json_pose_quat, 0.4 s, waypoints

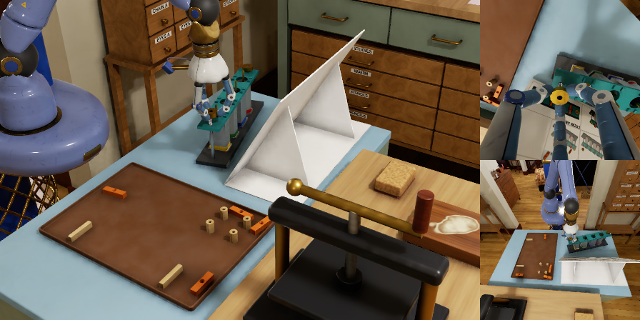R 489 192 948, 1 1 -100, -2 100 1, 24, tips 0 -21 146, 17 9 146, -17 10 146. Base. Camera 1264 -802 1660, -48 68 -56, 83 56 -3
{"arm": {"position": [0.489, 0.192, 0.948], "rotation": [0.003, -0.010, 1.000, 0.007], "gripper": 0.024, "thumb": [0.000, -0.021, 0.146], "index": [0.017, 0.009, 0.146], "middle": [-0.017, 0.010, 0.146]}, "base": [0.000, 0.000, 0.000]}

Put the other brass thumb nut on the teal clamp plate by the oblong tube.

{"arm": {"position": [0.485, 0.192, 0.942], "gripper": 0.009, "thumb": [0.000, -0.011, 0.142], "index": [0.005, 0.003, 0.140], "middle": [-0.005, 0.002, 0.139]}}
